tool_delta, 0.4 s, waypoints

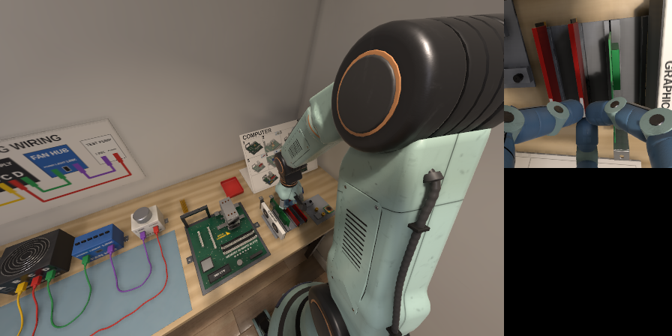R 145 581 386, 13 99 7, -98 12 14, 3, tips 0 -13 143, 7 3 142, -7 3 142. Base. Camera 697, 0 70 71, 100 0 0

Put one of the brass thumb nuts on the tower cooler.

R457364576507492547519t500494504i510507505m490506505 B500500500
